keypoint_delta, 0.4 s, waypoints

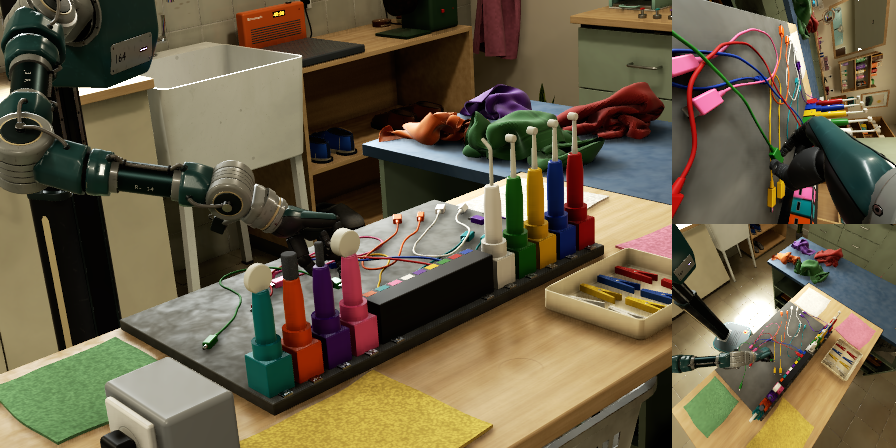R -56 653 1552, 42 84 -35, 70 -6 71, 1, tips 22 37 123, 15 61 125, 7 45 63, -10 42 56, -22 42 51. Base. Camera 710, -3 34 94, 100 8 0

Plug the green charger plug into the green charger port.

R477525507503499502496500495t498521491i504477490m500500500r500500500l501499501 B500500500
